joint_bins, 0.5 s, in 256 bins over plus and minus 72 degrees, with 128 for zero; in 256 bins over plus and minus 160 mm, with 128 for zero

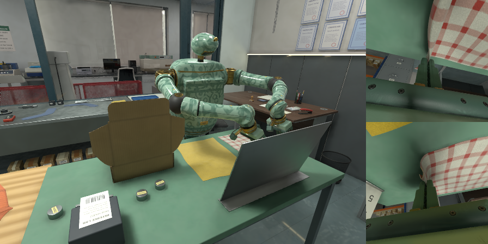R joints 85 13 -87 71 -101 70 -58, 549 52 63, -1 53 -85, -100 -1 0, 2. L joints 94 28 -100 83 115 -121 9, 546 232 63, 2 41 -91, -100 -1 -2, 2. Torso joints 309. Base. Camera 1112 -621 475, -84 41 -34, 44 90 1

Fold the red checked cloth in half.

130 144 128 179 109 127 170 5 143 143 117 176 144 125 160 0 128 128 128 128
